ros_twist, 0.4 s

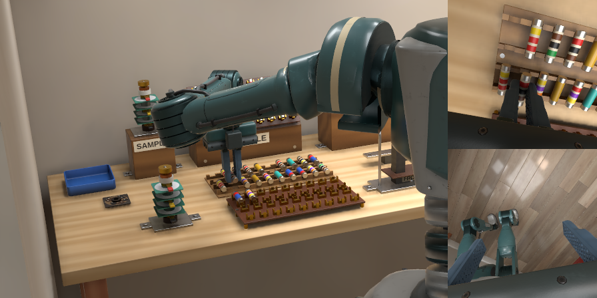R 306 -294 289, 0 0 -100, 0 -100 0, 110. L 303 596 36, 1 -1 -100, 71 -71 1, 11. Base. Camera -1017 -179 648, 81 48 -34, 49 -87 -7

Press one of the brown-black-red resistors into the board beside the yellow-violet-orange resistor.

right_twist: {linear: {x: 0.000, y: 0.000, z: 0.000}, angular: {x: 0.00, y: 0.00, z: 0.00}}
right_gripper: {position: 0.110}
left_twist: {linear: {x: -0.068, y: -0.150, z: 0.048}, angular: {x: 0.00, y: 0.00, z: 0.00}}
left_gripper: {position: 0.000}
cmd_vel: {linear: {x: 0.000, y: 0.000}, angular: {z: 0.000}}
